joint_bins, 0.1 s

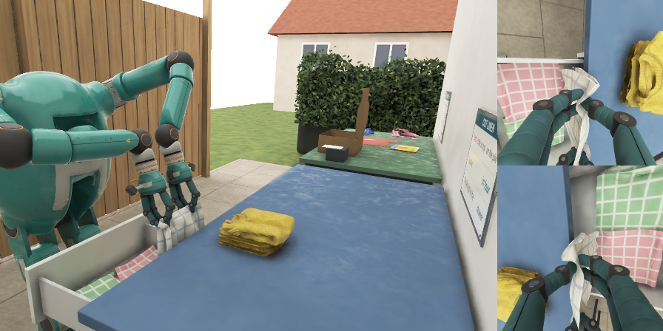R joints 82 38 -74 102 60 -83 -98, 495 -47 880, 33 0 -95, -94 1 -33, 0, tips 0 -11 145, 12 4 147, -12 5 147. L joints 122 34 -127 103 -98 40 94, 500 72 881, 34 1 -94, 94 -4 34, 0, tips 0 9 145, 12 -3 147, -12 -3 146. Torso joints 477. Base. Camera 1076 -741 1290, -41 88 -26, 90 43 4

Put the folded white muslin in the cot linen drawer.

128 127 128 127 127 128 128 0 128 128 128 128 128 128 128 128 128 127 128 128 127 128 128 128 0 128 128 128 128 128 128 128 128 128 128 128 128 128
